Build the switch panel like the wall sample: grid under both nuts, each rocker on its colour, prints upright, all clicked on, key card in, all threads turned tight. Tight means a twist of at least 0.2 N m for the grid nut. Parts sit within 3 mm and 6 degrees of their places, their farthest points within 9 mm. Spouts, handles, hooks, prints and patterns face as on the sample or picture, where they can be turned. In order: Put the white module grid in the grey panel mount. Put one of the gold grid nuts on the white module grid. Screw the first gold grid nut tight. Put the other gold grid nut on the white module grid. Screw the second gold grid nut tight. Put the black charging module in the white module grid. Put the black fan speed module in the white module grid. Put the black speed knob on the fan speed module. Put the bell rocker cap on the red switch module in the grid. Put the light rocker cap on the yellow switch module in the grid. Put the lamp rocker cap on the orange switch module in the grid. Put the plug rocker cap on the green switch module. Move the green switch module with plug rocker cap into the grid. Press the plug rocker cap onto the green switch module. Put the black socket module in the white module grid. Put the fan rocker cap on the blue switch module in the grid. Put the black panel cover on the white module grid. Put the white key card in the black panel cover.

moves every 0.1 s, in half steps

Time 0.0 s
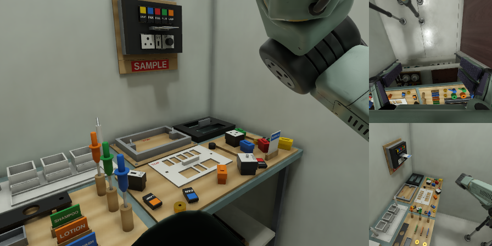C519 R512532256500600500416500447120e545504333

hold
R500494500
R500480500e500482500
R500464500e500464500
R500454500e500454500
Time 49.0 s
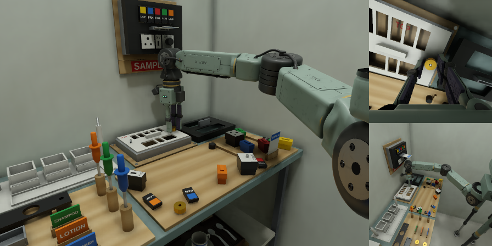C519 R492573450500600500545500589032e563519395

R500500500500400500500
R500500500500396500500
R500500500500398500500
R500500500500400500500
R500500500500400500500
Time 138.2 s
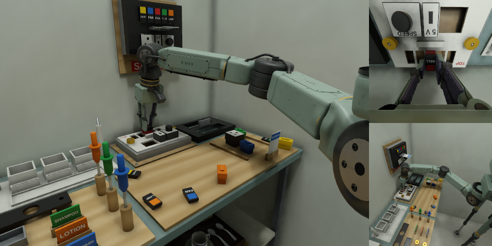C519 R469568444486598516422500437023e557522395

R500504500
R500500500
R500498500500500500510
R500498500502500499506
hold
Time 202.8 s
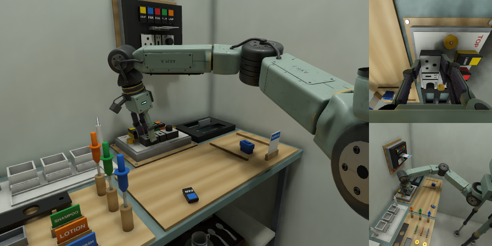C519 R473570422519597515437500577044e549512392

R500500500
R500498500500500500510
R500498500500500500506
hold
hold
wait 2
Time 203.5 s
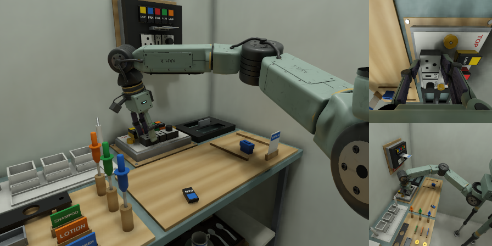C519 R473570422519597515437500577050e549512392

R500484500
R501472497
R508472482496502505500
R518484464493506511507
R537492437486510520500
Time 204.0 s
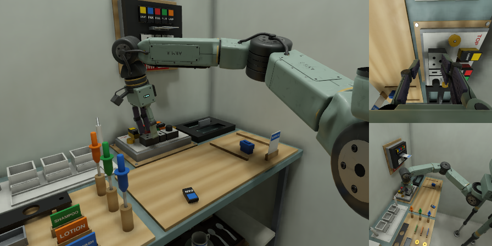C519 R475564416513598511439499579051e554510392

R550498411480514526500
R558500397478516529500
R561500390477518532500
R562500385476518535500
R562502385477518536500
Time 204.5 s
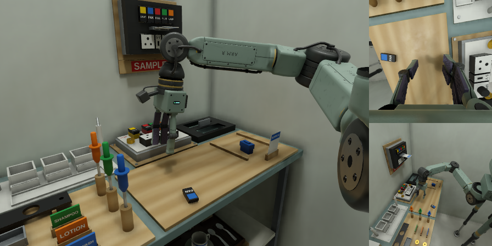C519 R491564387484598493452498588057e587515391

R560504388479516535500e630570468
R560510388481516534500
R553528401483516531500
R543544419487512526500
R525542448491506517500
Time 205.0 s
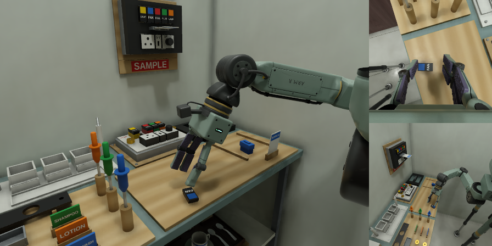C519 R505571362456589485465498593057e618535379

R511530475495502508500
R505518492
hold
hold
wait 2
R500510500497502499500
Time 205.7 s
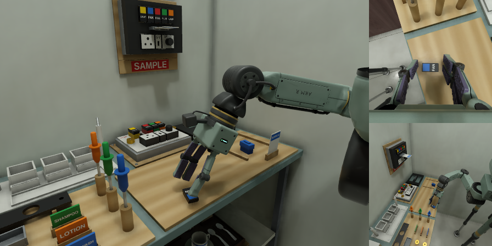C519 R506574360454588484465498594057e622539376

R500520500
R501522502
R501520502
R500514500
hold
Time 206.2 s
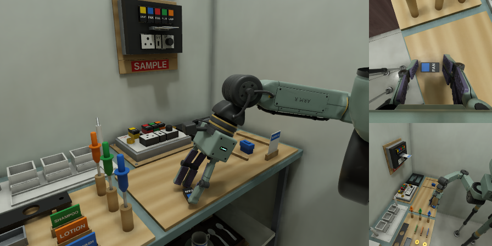C519 R506579360454587484466500594057e622542376

hold
R500500500500500500479
hold
hold
hold
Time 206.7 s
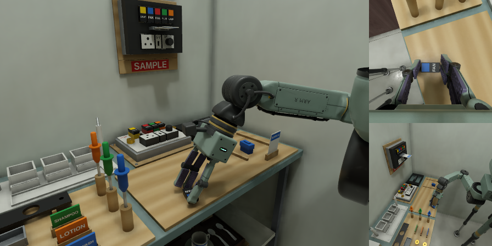C519 R506579360454587484466500594044e622542376

hold
hold
hold
hold
R500500500500500500490
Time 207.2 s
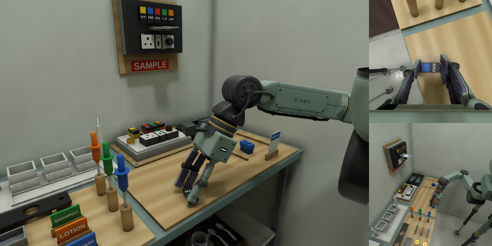C519 R506579360454587484466500594044e622542376

hold
hold
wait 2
R504486502
R508470509
R522450526500498500500
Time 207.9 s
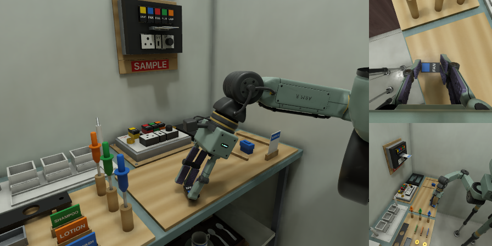C519 R507576361454587484466500594043e623541375

R539438547500496500500
R557452566500494500500
R568474581500494500500
R573490589500494500500
R577498592500494500500
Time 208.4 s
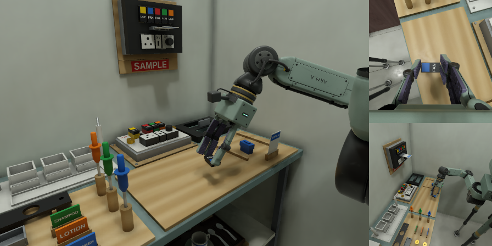C519 R522565379454587482461499592043e632542367

R575502588501494497500
R576502590501494497500
R574502591502494499500
R575502588502494499500
R575502588502494499500
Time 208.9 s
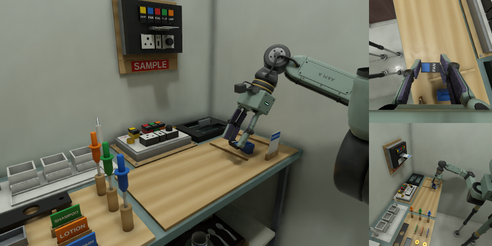C519 R542565403455587479456499590043e635544363

R572502587502494499500
R561502576502494499500
R549504559
R527508535501498497500
R512510516
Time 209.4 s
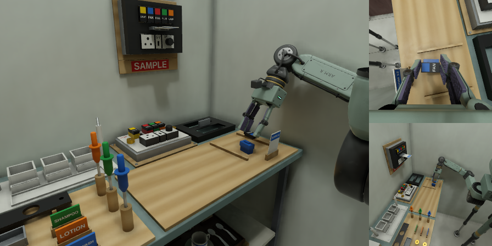C519 R557566420456587477452499588043e633543365

R503508505
R501504502502500499500
R500500500
hold
hold
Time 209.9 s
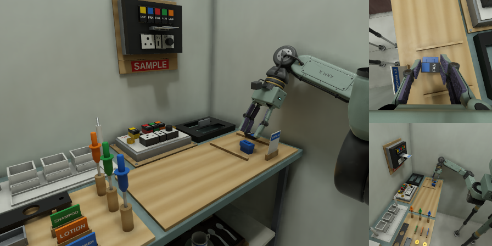C519 R558567421457587477452499588043e633543365

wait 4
R490500494
R481502491
R481504491
R487506494497502499500
R494508497
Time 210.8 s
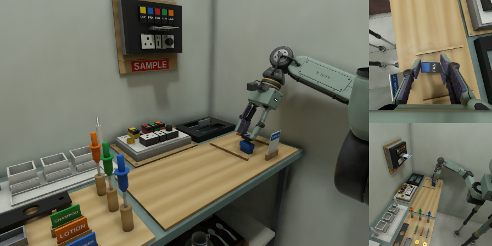C519 R554568419457588477452500588043e633544366

R497512499
R500510500
R500508500
R500506500
R500506500
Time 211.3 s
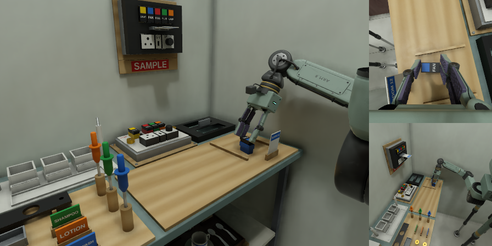C519 R554570419457587477453500588043e633545366

hold
hold
R500512500
R499522498499500498500
R498528501
R498530501498500497500
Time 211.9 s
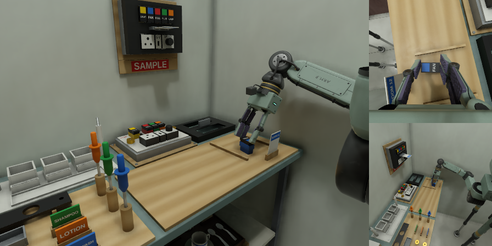C519 R554571419457587477453500588043e633546365

hold
R497532499
hold
hold
R500516500499500498500
R500500500498500501500
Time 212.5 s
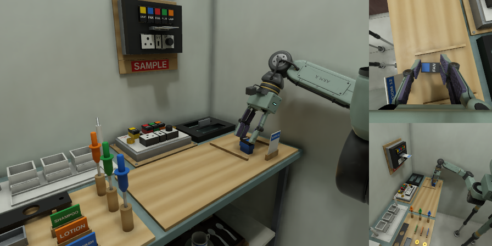C519 R554571419457588477453500588043e633545365

R500488500
R496470500500504500500
R481442504502520499500
R461422509500538500500
R436420514500562500500
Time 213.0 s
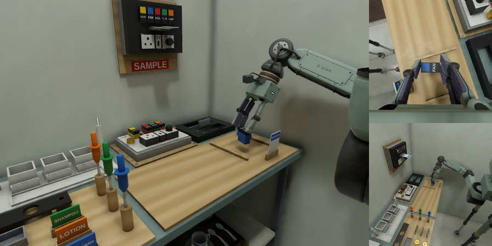C519 R549559420454588484466500594043e632539366

R417432516501582502500
R406458518502592503500
R402482518503596505500
R402496518503594505500
R404500519503590505500
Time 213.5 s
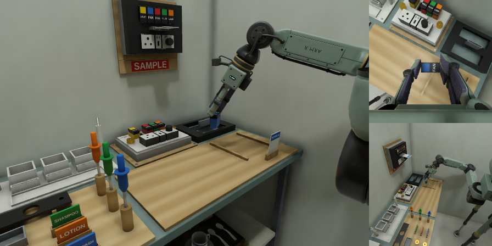C519 R525550425457587524547499588043e628520369

R406502518503586505500
R404502519503588505500e393432558
R401500521503592505500e363458571
R399502525502594508500e337486575
R395500527502596508500e319492562
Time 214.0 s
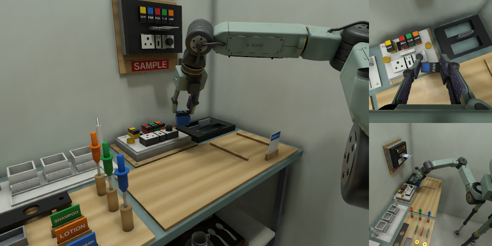C519 R499550430485585550597502525043e597505385

R395500527503598510500e306490542
R397500526503596510500
R403502524501588509500
R416504524499576505500e329508482
R433508521493560500500e351516472
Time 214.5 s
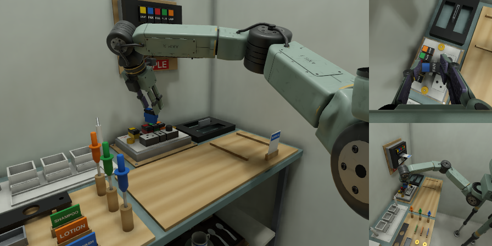C519 R473550437522586547583508445043e547505389

R450512518490546494500
R461518513489536493500
R475524508491522493500
R489524504494512494500
R499514503
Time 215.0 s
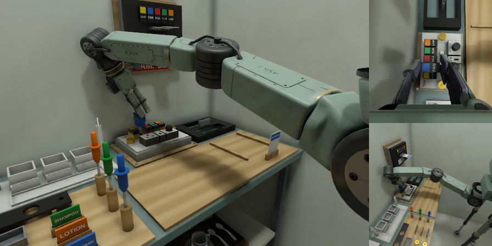C519 R464554440538587531564499423043e520512381

hold
hold
hold
hold
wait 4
R500508500
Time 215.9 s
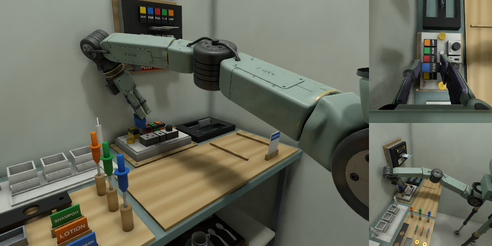C519 R464555440538587530564499423043e520512380

R499516503501502502500
R499526503
R500534500
R501530497
R500520500
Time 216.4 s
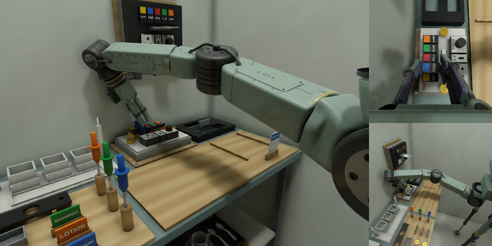C519 R464562440538587530563499423043e521515382

R500514500
R500510500
R500508500
R500506500
hold
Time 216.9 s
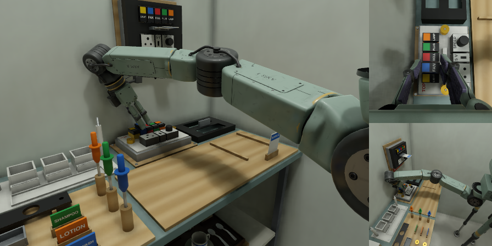C519 R464564440538588530563500423043e522516383

hold
hold
R500506500
R500512500
R500516500
R500516500
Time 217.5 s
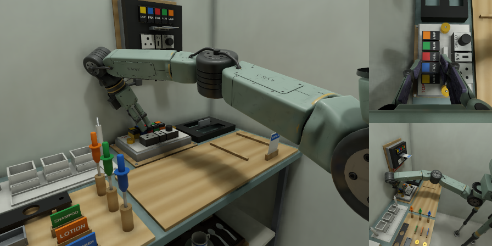C519 R464567441538588530563499423043e522517383

R501522502
R501528502497500499500
R499536503
R501540502
R501542502
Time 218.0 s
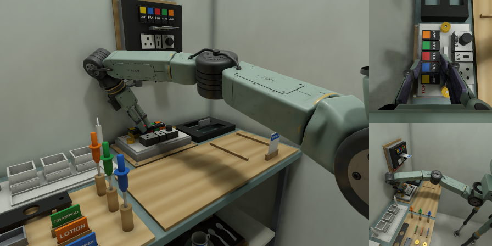C519 R464567440538587531563500423043e521518383

hold
hold
R501530502
R501518502497500499500
R501510502498500501500
R501504502
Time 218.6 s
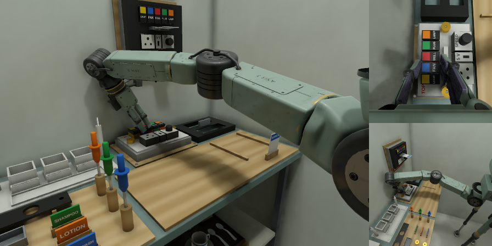C519 R464567441538587531563500423043e522518383

R500502500500500500500
R500500500500500500510
R500498500500500500506
hold
hold
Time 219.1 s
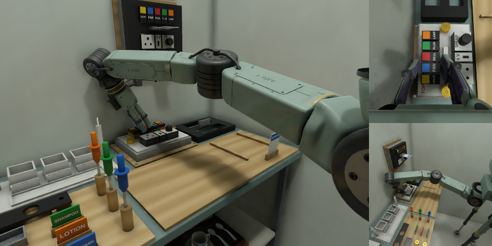C519 R464567441538587531563500423050e522518383

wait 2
R503488501
R512474500
R538464498498500504500
R569460499496500505472
R597472503494500506500
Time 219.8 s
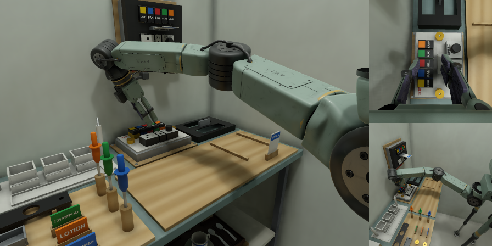C519 R471560440536588530564500423050e532513387

R614490509494500506500
R613500519492500507500
R607500528492500507500
R599500539492500507500
R591500549492500507500
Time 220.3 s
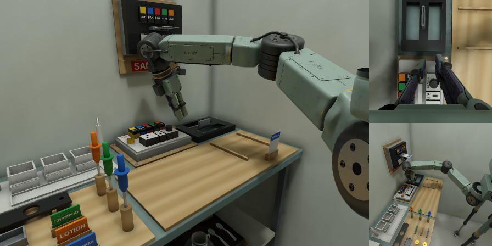C519 R500559446530592525564500423022e563509392

R584500560492500507500
R574500568494500506500
R566504577
R555510581
R543528577
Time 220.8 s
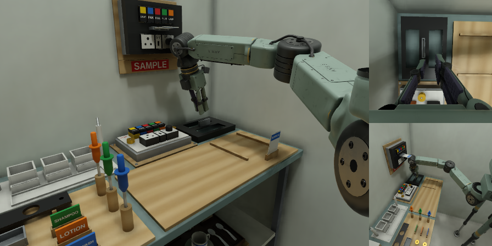C519 R520559465526594521564499423022e571512393

R529542564
R513538539
R503526517
R499512505
hold
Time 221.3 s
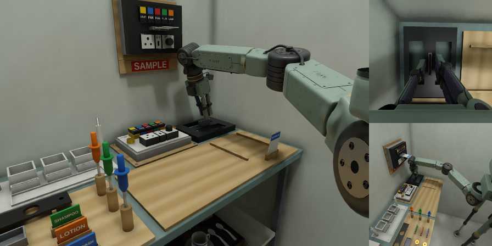C519 R524567475527594521564499423022e567517394

hold
hold
hold
R500512500
R498524501501502502500
R498530501
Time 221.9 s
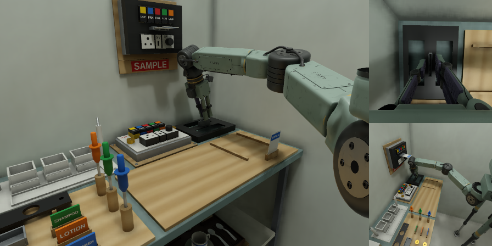C519 R524570475526594522564500423022e568518394

R500526500
R500514500
R500506500
hold
R500500500500500500478
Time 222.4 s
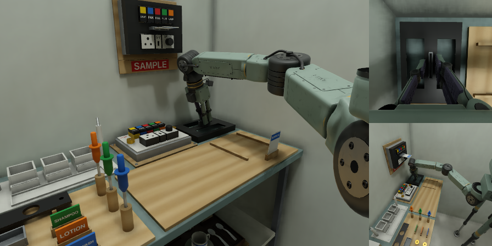C519 R524573475526594522563500423022e568519395

hold
hold
hold
hold
hold
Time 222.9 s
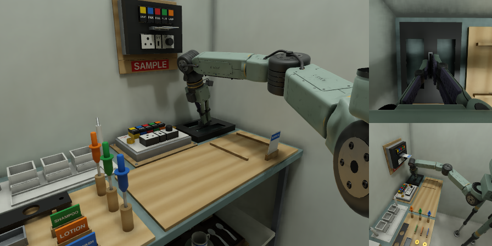C519 R524573475526594522563500423009e568519395

hold
hold
hold
hold
R499488498
R500470493
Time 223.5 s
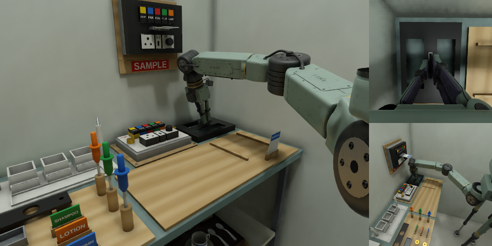C519 R524573475526594522563500423008e568519395

R508442470
R518422443
R524416411
R524424386e583452472
R520446379
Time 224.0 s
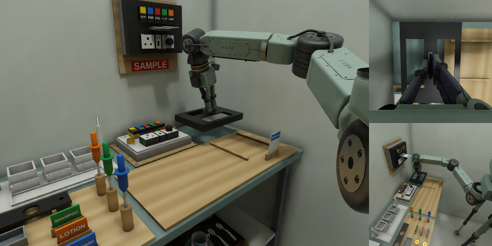C519 R528554457526594523564501423008e584507390

R512472386
R500490401496500498500
R488498412
R475500426
R466500439
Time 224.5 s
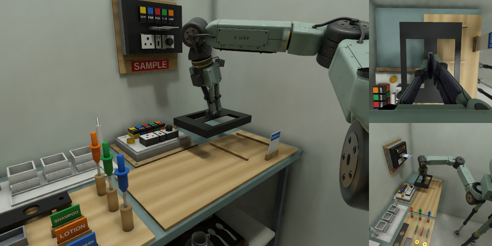C519 R526551431527594522564500423008e594502385

R454500453
R445500465
R435500480
R424500493
R411500506
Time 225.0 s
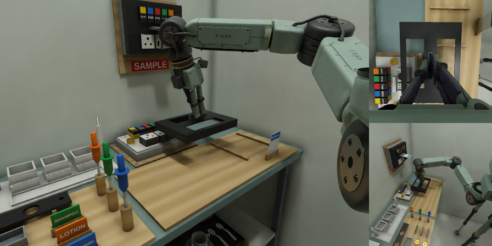C519 R511551424527594521564499423008e581501388

R402500518
R392500533501498502500
R386500544501498502500
R393506547
R415516541
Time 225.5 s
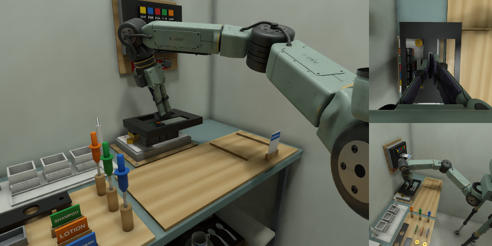C519 R482551432527594520564498423008e550504389

R446520527
R476520514
R494512506
hold
R501500502
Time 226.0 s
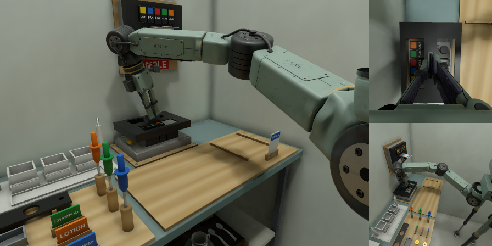C519 R475555436527594521564499423008e542508388

hold
hold
hold
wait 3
R500506500
R500514500501502502500
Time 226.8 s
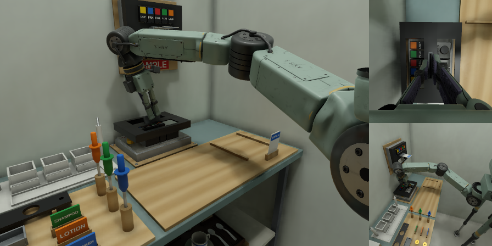C519 R475556436526594521564500423008e542508389

R500526500
R500534500
R500530500
R500520500
R500512500
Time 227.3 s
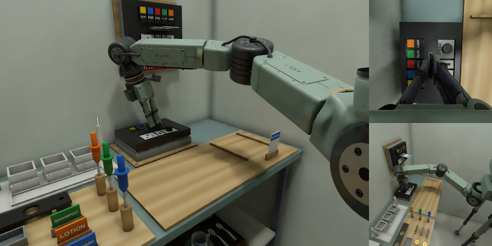C519 R475563436526594522563500423008e543511390

R500508500
R500506500
R500506500
R500504500
hold
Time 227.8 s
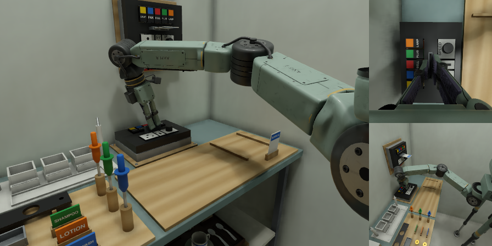C519 R475565436526594522563501423008e543512390

hold
R501514502497500499500
R501526502
R501534502
R502540503495500499500
R502540503
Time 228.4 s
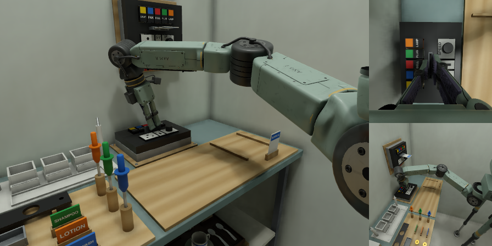C519 R475565436526594521563500423008e542512390

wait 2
R502528503497500499500
R501518502498500501500
R501510502500500500500
R501504502
R501500502
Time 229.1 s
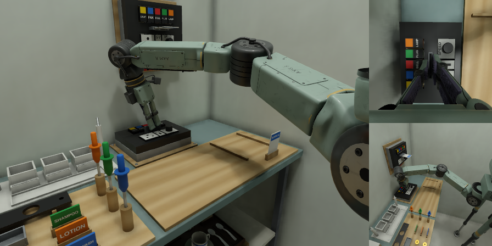C519 R475565436526594521563500423008e543512390

R501498502500500500510
hold
hold
hold
hold
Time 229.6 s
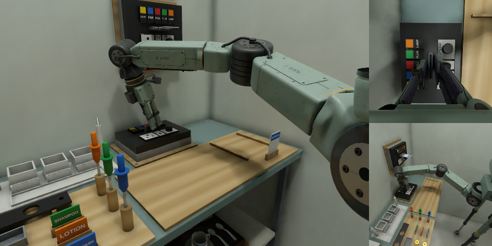C519 R475565436526594521563500423019e543512390

hold
R500484500e500500500
R505468497
R527458491
R555458484
R585472475
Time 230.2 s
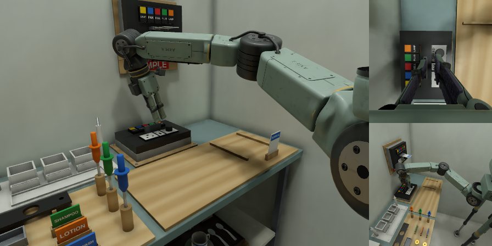C519 R481557434526594522563500423019e550508390

R607490469498500501500
R620500467
R621500466
R625500464497500499500
R625500464496500500500
